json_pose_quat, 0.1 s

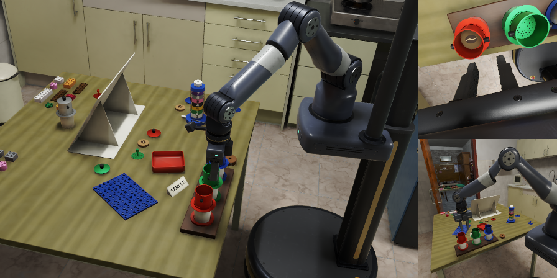R 445 426 964, 0 0 -100, -1 -100 0, 31. Base. Camera 387 1486 1813, 6 -82 -57, -99 -11 5
{"arm": {"position": [0.445, 0.426, 0.964], "rotation": [0.000, 1.000, -0.007, 0.001], "gripper": 0.031}, "base": [0.000, 0.000, 0.000]}

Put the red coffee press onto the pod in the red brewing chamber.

{"arm": {"position": [0.412, 0.396, 0.963], "rotation": [0.001, 0.999, 0.036, 0.001]}}
